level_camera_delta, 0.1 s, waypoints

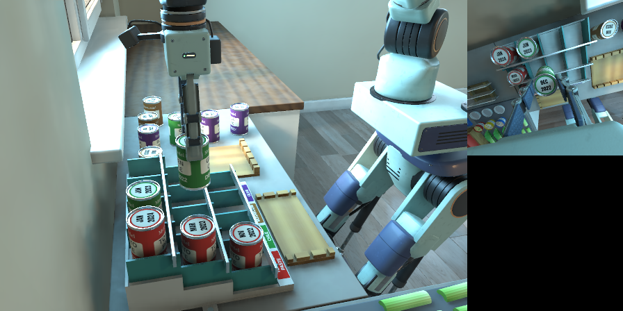R -69 293 589, 1 100 1, -21 0 98, 53. Base. Camera 1299, 0 48 88, 100 0 0

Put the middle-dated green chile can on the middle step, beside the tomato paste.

R497516477498504501487 B500500500
